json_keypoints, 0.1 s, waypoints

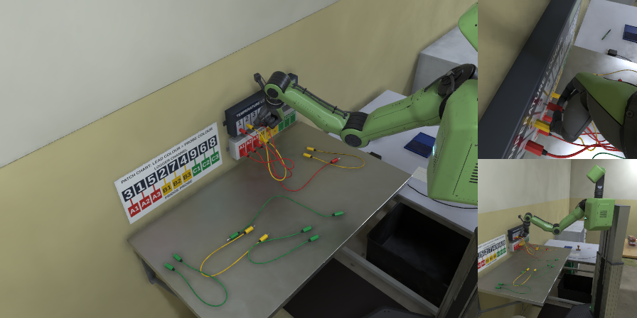R 648 -329 175, 57 26 -78, -39 -76 -53, 1, tips 18 35 105, 19 58 107, 7 45 63, -10 44 55. Base. Camera 286 790 1030, 29 -71 -65, -95 -31 -8
{"arm": {"points": [579.9, -359.3, 268.6, 652.3, -320.8, 180.3, 644.2, -336.5, 169.3], "thumb": [17.9, 35.2, 105.2], "index": [18.5, 57.5, 106.7], "middle": [6.6, 44.7, 62.7], "ring": [-10.4, 43.8, 55.3]}, "base": [0.0, 0.0, 0.000]}

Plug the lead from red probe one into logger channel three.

{"arm": {"points": [588.0, -363.6, 270.1, 660.4, -325.7, 181.7, 652.7, -340.8, 171.1], "thumb": [21.6, 54.7, 93.7], "index": [23.0, 39.0, 93.3], "middle": [6.6, 44.6, 61.8], "ring": [-10.4, 43.8, 55.4]}}
